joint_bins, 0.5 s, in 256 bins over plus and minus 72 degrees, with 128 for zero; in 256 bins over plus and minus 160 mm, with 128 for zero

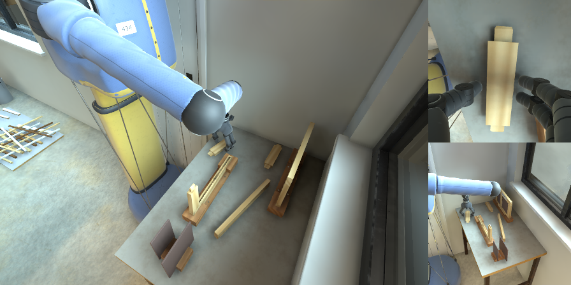R joints 76 -3 -119 106 -66 -21 -155, 437 179 29, 0 1 -100, 99 -12 0, 57, tips 0 -41 176, 15 40 178, -15 39 178. Torso joints 925. Base. Camera 921 -527 929, -42 55 -72, 79 62 2

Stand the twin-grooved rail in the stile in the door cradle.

128 128 128 128 128 128 128 97 128 128 128 128 128 128 128 128 128 128 128 128 128
